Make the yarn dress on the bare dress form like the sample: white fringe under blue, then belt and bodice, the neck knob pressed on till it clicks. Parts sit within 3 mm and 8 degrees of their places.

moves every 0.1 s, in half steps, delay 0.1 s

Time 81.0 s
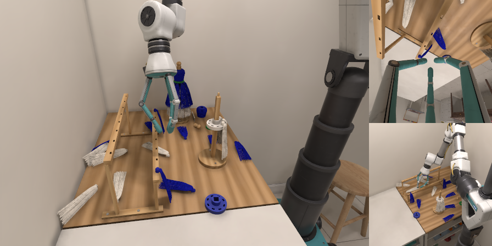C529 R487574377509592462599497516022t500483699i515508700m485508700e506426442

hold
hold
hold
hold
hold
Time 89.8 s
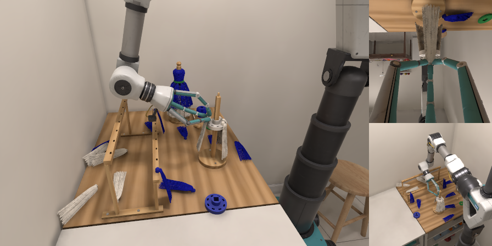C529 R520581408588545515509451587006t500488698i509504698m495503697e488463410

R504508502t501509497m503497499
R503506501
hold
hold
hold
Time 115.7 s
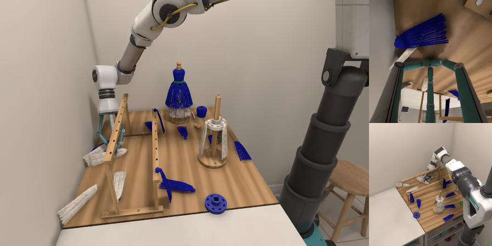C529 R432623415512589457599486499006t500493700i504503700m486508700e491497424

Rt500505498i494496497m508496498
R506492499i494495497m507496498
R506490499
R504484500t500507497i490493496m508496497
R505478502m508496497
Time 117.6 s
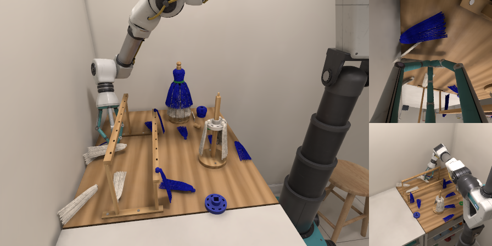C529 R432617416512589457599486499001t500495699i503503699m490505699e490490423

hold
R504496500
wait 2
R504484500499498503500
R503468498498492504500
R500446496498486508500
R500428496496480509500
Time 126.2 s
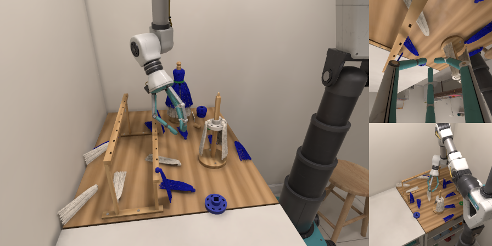C529 R497591401538587467590474535022t500482700i515509700m485509700e494439422

R519550489524468546500
R517548493523472540500
R515550494522474536500
R511558491524474535500
R510568490526472534500
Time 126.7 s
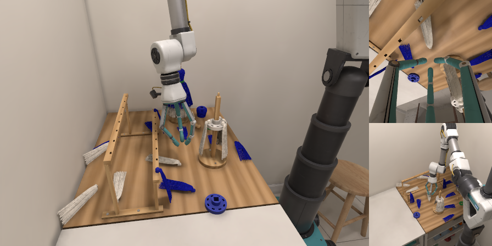C529 R498604400513598487585495553022t500482700i515509700m485509700e495444435

R505574488525476532500
R500572488519480526500
R498550492513488518500
R500528496
hold
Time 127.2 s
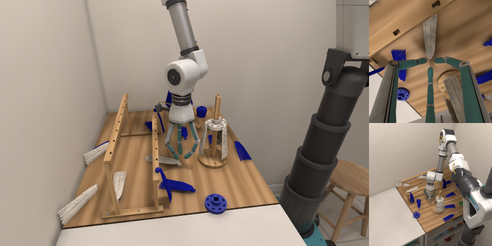C529 R497616399499600500578501563022t500482700i515509700m485509700e491457434

hold
hold
hold
R506514499506498510500
R508530498509498520500
R509540495509498520500
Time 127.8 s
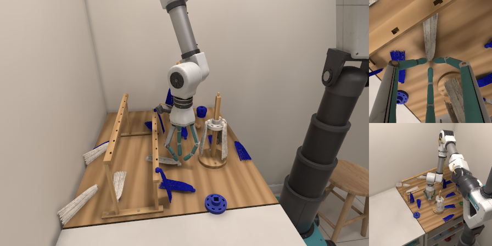C529 R497618399495600502577503563022t500482700i515509700m485509700e490459432

R503540498
R500530500
R501522502t500503500i498499500m503499500
R501514502t500505498i495497498m505497498
R501508502t500502500i498499500m502499500
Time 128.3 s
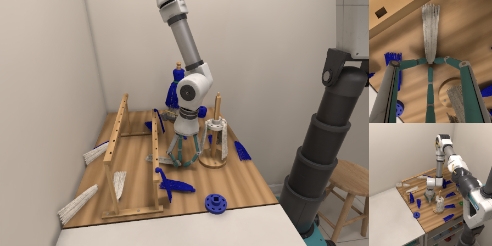C529 R497624399488599505577506564019t500484700i514508699m486508700e489468427

Rt500503499i497498499m503498499
Rt500506499i493496498m507496498
Rt500499501i501500501m499500501
Rt500498501i502501501m501499501
Rt500502499i498498499m501499500
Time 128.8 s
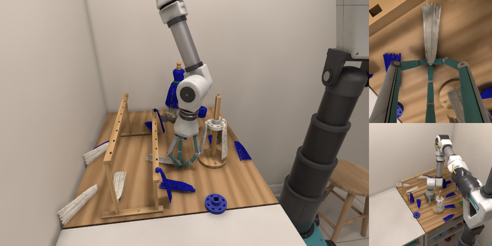C529 R497625399488599505577506564012t500487699i511507699m490505699e489469426

Rt500509497i490494497m508495497
Ri490494497m508496497
R503496501
R504488500t500506498
R506474499
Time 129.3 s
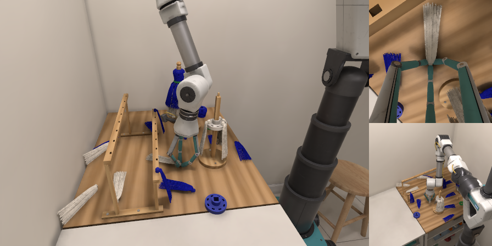C529 R497625399488599505577506564008t500489699i509506699m493504698e489469426

R508454498
R508452498e507468528
R506464499e506478522
hold
R503492501
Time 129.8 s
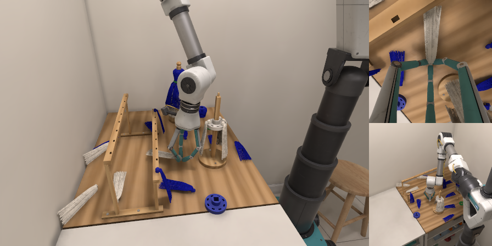C529 R498618398488599505577506564008t500489699i509506699m493504698e489464430

hold
hold
hold
R504488491503520501500
R507476480508540502500
R510462465514568504500
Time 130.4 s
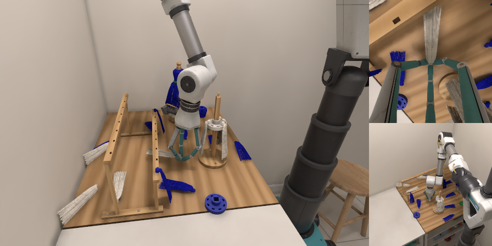C529 R498617398488599506579506560008t500489699i509506699m493504698e490463431

R514450455518586508500i492493496
R513442449521598513500
R512438447523602517500
R506432446526602522500
R502430443529600527500t500507498i491493496m508496497
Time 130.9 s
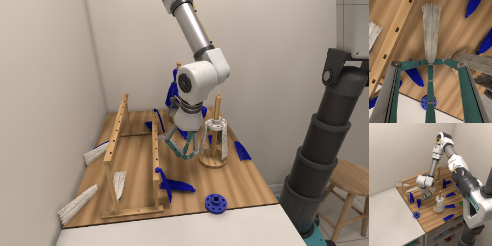C529 R499608390490596525599509506008t500489699i509506699m493504698e489465428

R497426442529598532500t500506498m507496497
R497428442531596538500
R499430445529596543500t500507498i490493496m508496497
R503436452528594549500t500506499i492494497m506497498
R511444462525594557500
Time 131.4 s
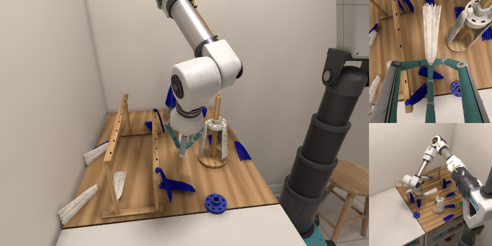C529 R499593380493587548577536448008t500489699i509506699m493504698e488472418

R516454472524592562500t500506498
R528464484522590568500
R536470498521588573500i491493496m507497497
R543476510518586577500
R548478519517584582500t500507497i490492495m508496497
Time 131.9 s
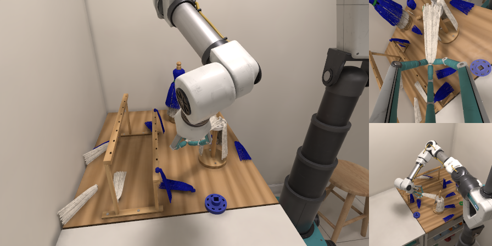C529 R503585377493575566512566426008t500489699i510506699m493504698e488480406

R551480524516580585500t500509497i488491495m509495497e504514466
R551482529515578588500m510495496
R552482530515574591500i488491495
R553484532513572592500
R554484534512568594500
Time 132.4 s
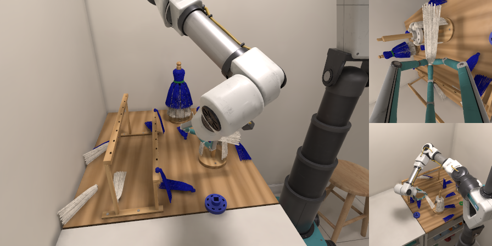C529 R512581382490563577438557446007t500489699i509506699m493504698e489484399

R554486534513566596500
R555488536512562599500
R552490539512560601500
R552496547512556601500
R549504555510550598500
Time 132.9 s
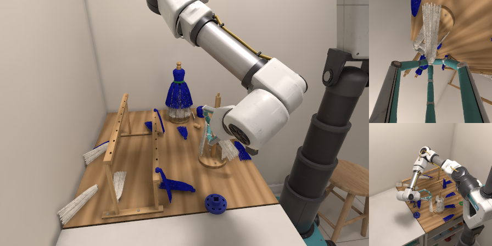C529 R523577391488548587401496489007t500489699i509506699m493504698e491489392

R540514558509540580500
R528520553507528561500
R516516537503516537500
Rt500505498i492493496m505497498
R505502509
